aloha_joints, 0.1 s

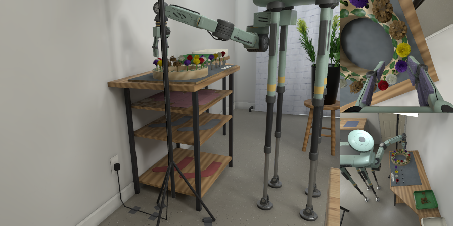R joints -81 103 72 71 -100 -106 33, 669 400 1006, 10 -3 -100, 46 89 2, 56. Torso joints 607. Base. Camera -249 1802 1130, 51 -81 -28, -85 -52 -6
[-1.405, 1.800, 1.258, 1.241, -1.738, -1.844, 0.573, 0.47, 0.607, 0.000, 0.000, 0.000]

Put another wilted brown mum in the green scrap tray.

[-1.446, 1.819, 1.278, 1.258, -1.747, -1.858, 0.435, 0.47, 0.606, 0.000, 0.000, 0.000]
